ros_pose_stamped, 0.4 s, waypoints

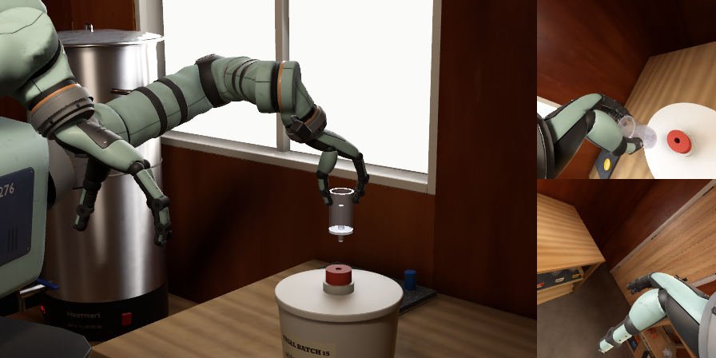R 415 -138 385, 0 0 -100, 100 0 0, 81, tips 13 -10 103, 18 89 104, 3 90 105. L 482 365 296, 0 0 -100, -70 -71 0, 31, tips 12 -18 104, 18 -61 105, 4 -62 105. Base. Camera 889 -842 638, -39 89 -24, 92 40 -2
right_pose: {position: {x: 0.4151, y: -0.1381, z: 0.3855}, orientation: {x: -0.707, y: -0.707, z: 0.001, w: 0.001}}
right_gripper: {position: 0.0806}
right_thumb: {thumb_x: 0.0126, thumb_y: -0.0103, thumb_z: 0.1033}
right_index: {index_x: 0.0178, index_y: 0.0890, index_z: 0.1043}
right_middle: {middle_x: 0.0034, middle_y: 0.0896, middle_z: 0.1053}
left_pose: {position: {x: 0.4824, y: 0.3652, z: 0.2958}, orientation: {x: -0.925, y: 0.379, z: -0.001, w: 0.001}}
left_gripper: {position: 0.0310}
left_thumb: {thumb_x: 0.0124, thumb_y: -0.0178, thumb_z: 0.1042}
left_index: {index_x: 0.0181, index_y: -0.0609, index_z: 0.1051}
left_middle: {middle_x: 0.0036, middle_y: -0.0619, middle_z: 0.1048}
base: {forward: 0.0000, left: 0.0000, turn_left: 0.000}

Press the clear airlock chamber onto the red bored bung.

right_pose: {position: {x: 0.4151, y: -0.1383, z: 0.3854}, orientation: {x: -0.707, y: -0.707, z: 0.001, w: 0.001}}
left_pose: {position: {x: 0.4909, y: 0.3289, z: 0.2769}, orientation: {x: -0.925, y: 0.380, z: -0.001, w: -0.001}}
left_gripper: {position: 0.0165}
left_thumb: {thumb_x: 0.0144, thumb_y: -0.0365, thumb_z: 0.0993}
left_index: {index_x: 0.0175, index_y: -0.0497, index_z: 0.1027}
left_middle: {middle_x: 0.0039, middle_y: -0.0559, middle_z: 0.1029}
